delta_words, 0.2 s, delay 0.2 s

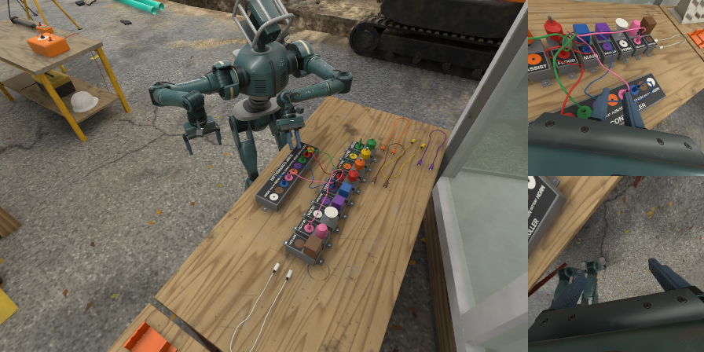R -269 752 854, 0 100 0, -90 0 -45, 110. L 97 819 911, 19 66 -73, -93 -11 -34, 25. Base. Camera 988, -3 74 67, 100 4 0

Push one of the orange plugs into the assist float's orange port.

R right 0 L right 6 away 2 ccw 1 tipleft 1 B500500500
